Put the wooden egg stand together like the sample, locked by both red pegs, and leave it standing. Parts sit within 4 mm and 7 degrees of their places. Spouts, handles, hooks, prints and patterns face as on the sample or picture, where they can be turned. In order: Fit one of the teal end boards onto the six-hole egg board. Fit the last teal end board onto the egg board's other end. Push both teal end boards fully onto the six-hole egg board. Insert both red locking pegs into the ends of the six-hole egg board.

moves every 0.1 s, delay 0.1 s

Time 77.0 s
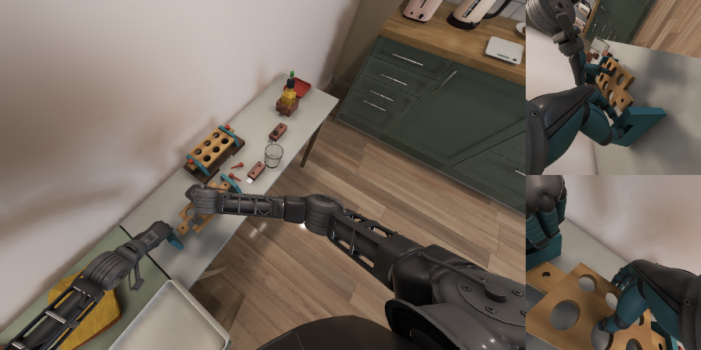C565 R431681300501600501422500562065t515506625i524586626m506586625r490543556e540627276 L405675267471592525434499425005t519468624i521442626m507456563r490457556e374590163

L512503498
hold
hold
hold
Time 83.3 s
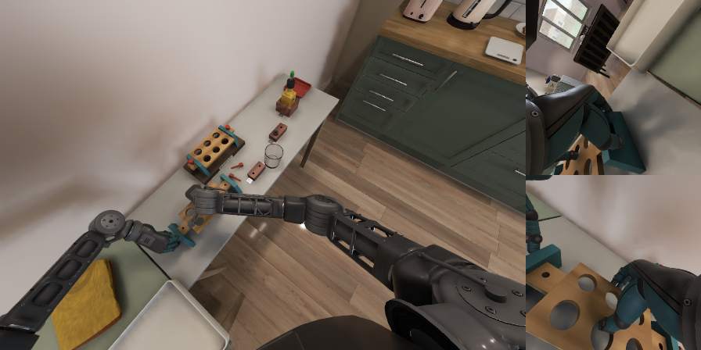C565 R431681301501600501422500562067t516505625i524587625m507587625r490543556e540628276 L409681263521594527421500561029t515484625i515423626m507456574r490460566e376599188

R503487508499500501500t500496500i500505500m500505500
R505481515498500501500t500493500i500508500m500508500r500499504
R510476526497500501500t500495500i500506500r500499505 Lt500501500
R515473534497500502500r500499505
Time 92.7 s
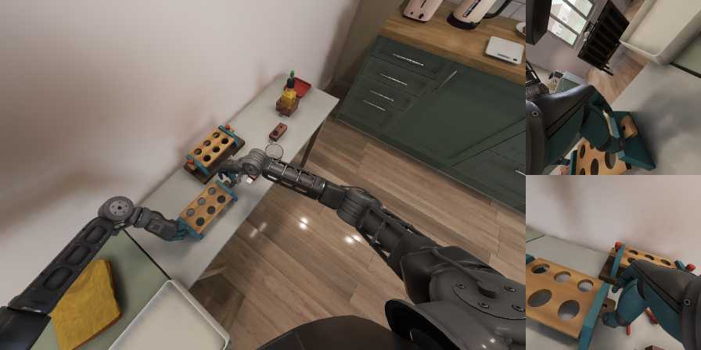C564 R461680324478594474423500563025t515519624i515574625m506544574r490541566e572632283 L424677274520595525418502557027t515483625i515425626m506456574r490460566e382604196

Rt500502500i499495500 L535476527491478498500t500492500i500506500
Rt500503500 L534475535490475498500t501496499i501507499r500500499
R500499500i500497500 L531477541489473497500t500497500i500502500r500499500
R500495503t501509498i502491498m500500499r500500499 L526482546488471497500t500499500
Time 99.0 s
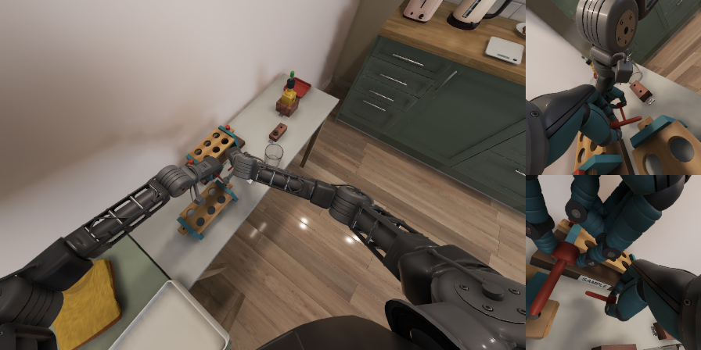C564 R468676350507598520445487583007t515532624i515562625m506545563r490543556e564627288 L451659327492597523434512426007t515469624i516438625m507455563r490458556e388592227

R486478471521485478500 L472485452519510518500
R487482471521485477500 L470491451519510517500
R488486472520486478500 L470496453518510517500
R489490473519487479500 L471502455517509516500
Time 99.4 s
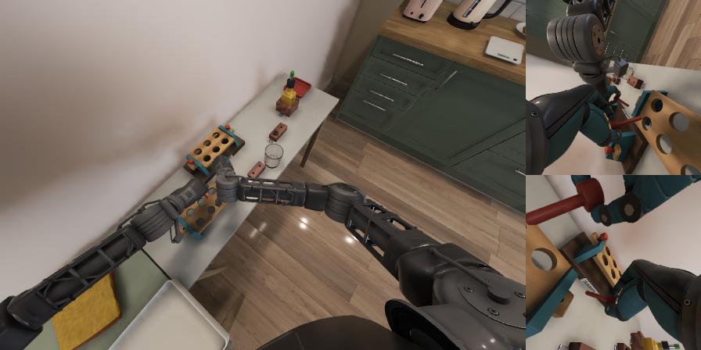C564 R464669336529580553424486563007t515532624i515562625m506545563r490543556e560628286 L440656303474582551421513440007t515469624i516438625m507455563r490458556e379594197

R492494475518488481500e488495502 L474506458516508514500
R495497480513491486500 L481509465513507511500
R498500486509494490500 L486511473510505509500
R499501490507495492500 L488511478509504508500t503484495r500499500
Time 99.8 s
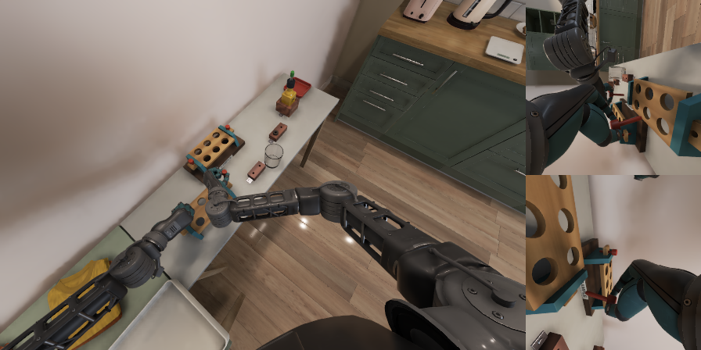C564 R461665327535556575412493547007t515532624i515562625m506545563r490543556e555627287 L430657288467564570413509451007t515469624i516438625m507455563r490458556e378592172

R499502490506496493500 L489511478508504508500
R498502490505497494500 L490514478508504508500
R499504492504497495500 L491516479507504507500
R500503496 L494514484506503505500
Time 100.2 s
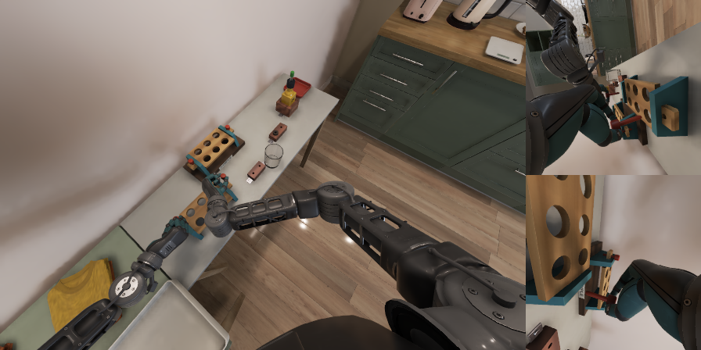C564 R460665322536543583408499540007t515532624i515562625m506545563r490543556e554627286 L424662277465549580409504458007t516469624i516438625m507455563r490457556e380593161

R501502499501499499500 L497510491504502503500
R500501500 L498505496
hold
hold
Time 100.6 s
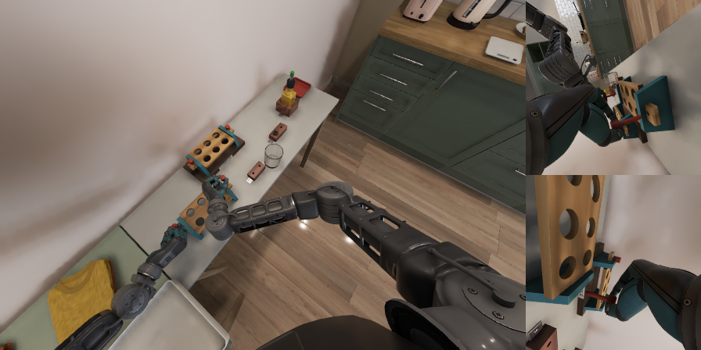C564 R460666321535540585407501538007t515532624i515562625m506545563r490543556e554627286 L423666272466542584408502461007t516469624i516438625m507455563r490457556e381593158

hold
L500500501
L500501501
R500501500 L500501502
R499503500 L501502503
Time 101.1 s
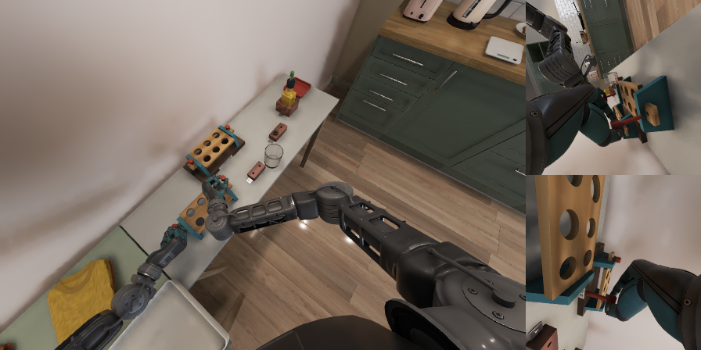C564 R460666321535540585407501538007t515532624i515562625m506545563r490543556e553627286 L423666272466542584408502461007t516469624i516438625m507455563r490457556e381593158

R499505500 L501504504
R499507499 L501507503
R500509499 L501508502
R500509499 L501508501
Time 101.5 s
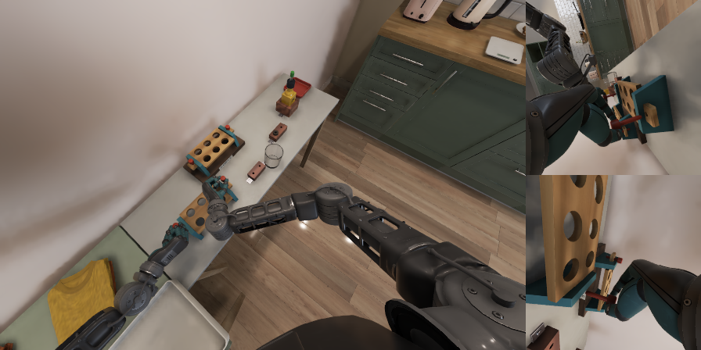C564 R460668321535540585407501538007t515532624i515562625m506545563r490543556e553628285 L423668274466542584408502461007t516469624i516438625m507455563r490457556e381595159

R500507499 L501508500
R500507499 L500508499
R500507500 L500507499
R501507500 L500506499
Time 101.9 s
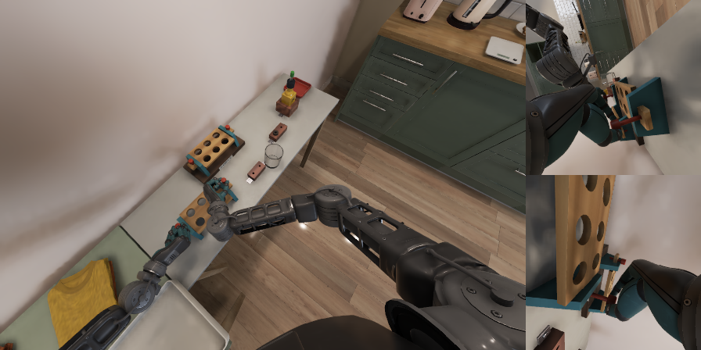C564 R460671321535540585407501538007t515532624i515562625m506545563r490543556e553629284 L423671274466542584408502461007t516469624i516438625m507455563r490457556e382598160

R501505499 L500505499
hold
R501502499 L501502499
hold
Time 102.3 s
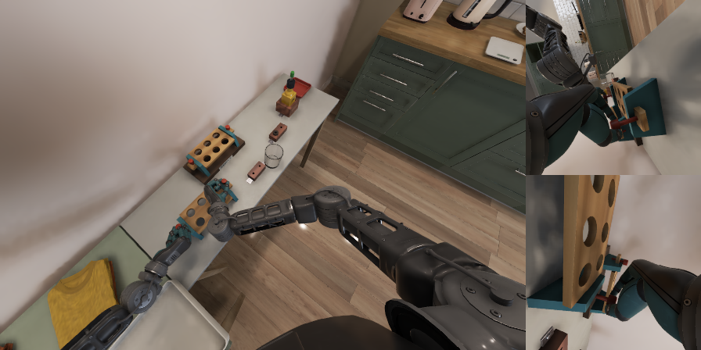C564 R459669324535540585408501538007t515532624i515562625m506545563r490543556e551625287 L422669277466542584408502462007t516469624i516438625m507455563r490457556e380595164

hold
R501503500t502519494i503481493 L500502499t503481494i503519493
R501505500t503523492i504477491 L500504498t504477491i504523490
R501507500t503524491i504476490 L500507498t504476491i504524490
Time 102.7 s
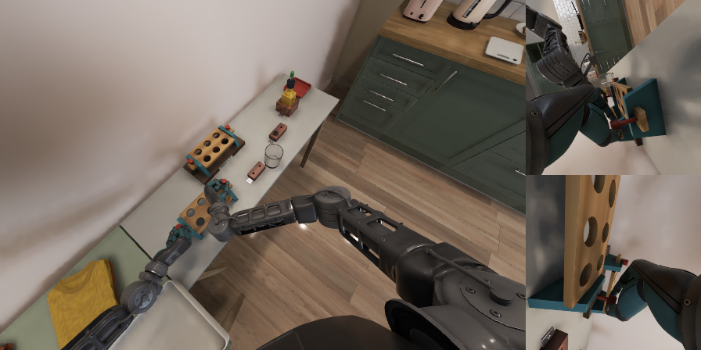C564 R459669324535540585408501538007t515532624i515562625m506545563r490543556e551625286 L422669277466542584408502462007t516469624i516438625m507455563r490457556e380595164

R501509499 L500510498t503476491
R501509499 L500509498i500525489
R501507499 L499507498
hold
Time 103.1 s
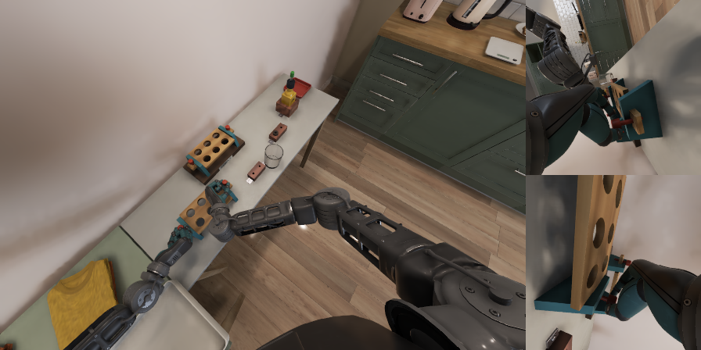C564 R459672324535540585408501538006t515532624i515562625m506545563r490543556e551626285 L422672277466542584408502462006t516468624i518438625m507455563r490457556e381597164

hold
R501501500 L501502499
hold
hold
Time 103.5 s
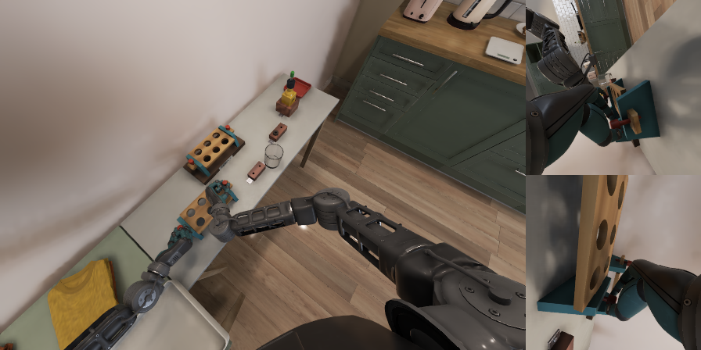C564 R459673324535540585408501538006t515532624i515562625m506545563r490543556e551626285 L422672277466542584408502462006t516468624i515439625m507455563r490457556e381597164

R501502500
R501504501 L500503498
R501507500e498498501 L500506497
R501508500 L501508497
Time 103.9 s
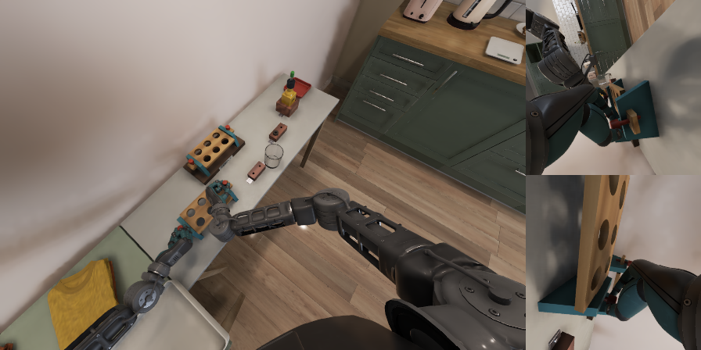C564 R459674324535540585408501538006t515532624i515562625m506545563r490543556e551626285 L422673277466542584408502462006t516468624i515439625m507455563r490457556e381597164

R501506500 L501507498
R502505499 L500506497
hold
L500504497
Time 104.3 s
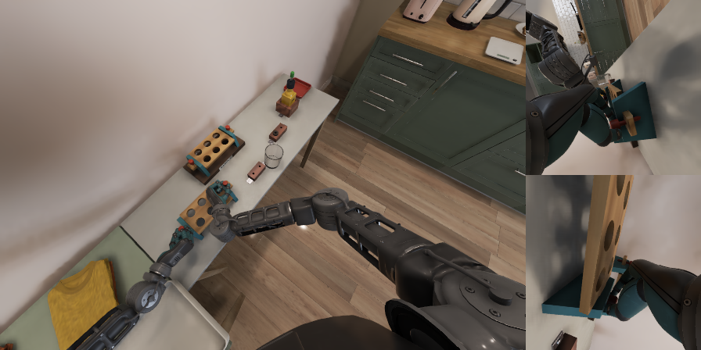C565 R459675322535540585407500538006t514532624i515562625m506545563r490543556e551626283 L422674274466542584408502461006t515468624i515438625m507455563r490457556e383598162

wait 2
R501503499t504518494i503482493 L500503498t503482494i503519493
R501501500t501506498i501494498 L500502499500500500500t501494498i501507498
R501499500500500500500t500499500i500501500 L500500500t500501500i500499500
R501497500t500497500i500503500 L500497500t500503500i500497500
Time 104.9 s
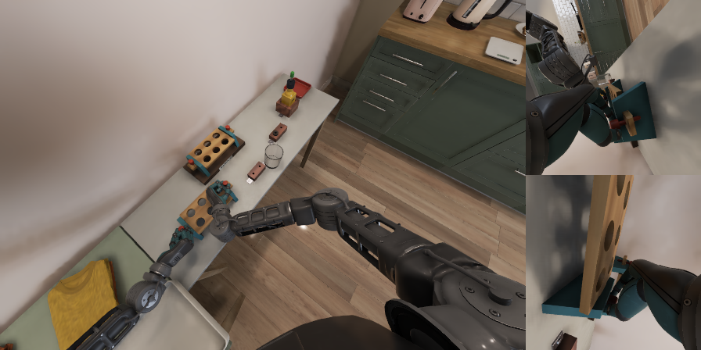C565 R459675322535540585407500538007t514532624i515563625m506545563r490543556e551626283 L422675274466542584408502461007t515468624i515438625m507455563r490457556e383598162

R503490499t500495500i500504500 L499491498t500505500i500496500
R507483497t500482500i500517500m500499505r500498504 L497483494t500517500i500484500m500501505r500502504
R515475492t501479500i500521500m500499506r500499505 L494475484t500521501i500479500m500501506r500501505
R524470487i500514500m500500506r500499505 L492470474i500484500m500500506r500501505
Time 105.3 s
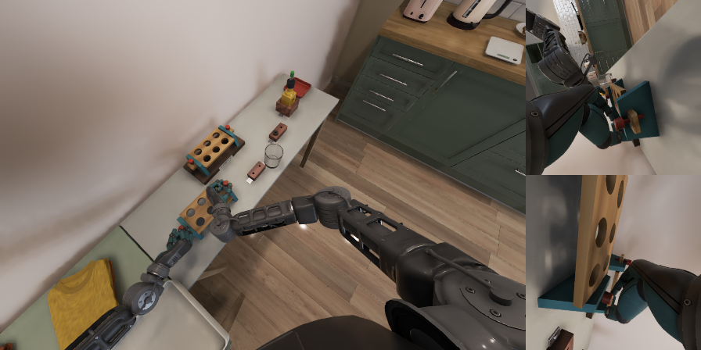C564 R461676321535540585407500538014t514527624i515568625m506545563r490543556e554630284 L423677272465542584408502461014t515473624i515433625m507455563r490457556e383599159

R530467484m500500506r500499505 L490468467t500507500i500493500m499500506r500501505
R531469484t500498500m500500505r500499504e527494510 L490469467m499500505r500501505
R524476487r500499503 L492476473
R516484492m500500502 L495484483
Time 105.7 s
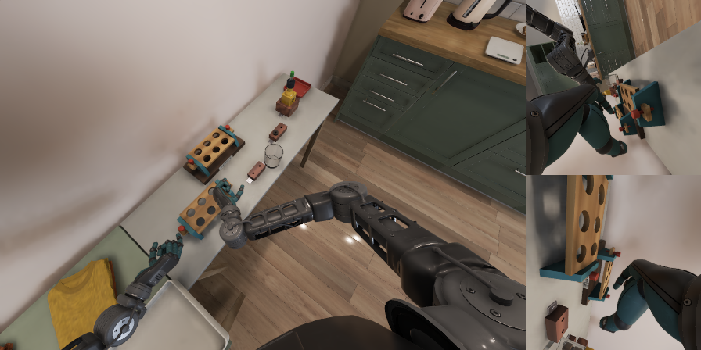C565 R468659312534540585407500537041t515508624i515585625m506544572r490541564e561624285 L414658257466542584408502461041t515491624i515414626m506456572r490459564e374574152

R508492496 L498492492m500500501
Rr500500501 Lr500501500
hold
hold
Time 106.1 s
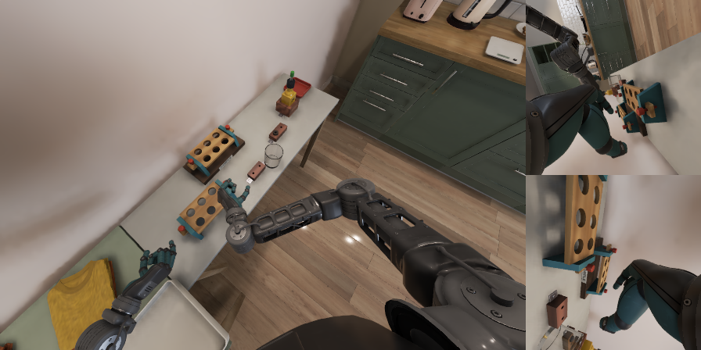C564 R477658312534540585407500537041t515508624i515585625m506544574r490540566e569627289 L418658254465542584408502461041t515492624i515414626m506456574r490459566e379570153

hold
hold
hold
hold
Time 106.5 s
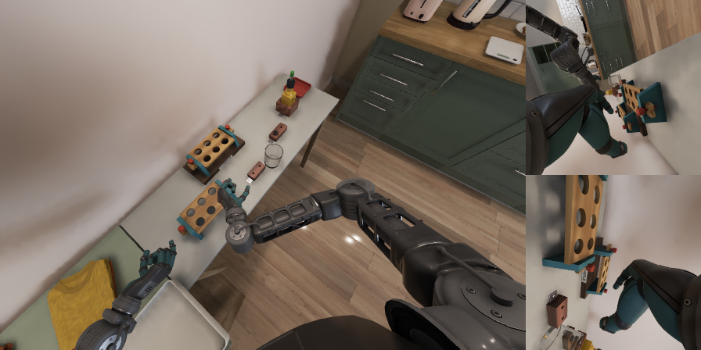C564 R477658312535540585407500538041t515508624i515585625m506544574r490540566e569627289 L418658254465542584408502461041t515492624i515414626m506456574r490460566e379570153

hold
hold
hold
hold
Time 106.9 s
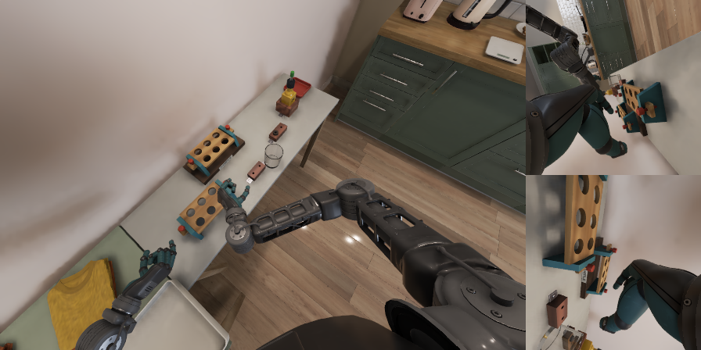C564 R477658312535540585407500538041t515508624i515585625m506544574r490540566e569627289 L418658254465542584408502461041t515492624i515414626m506456574r490460566e379570153

done
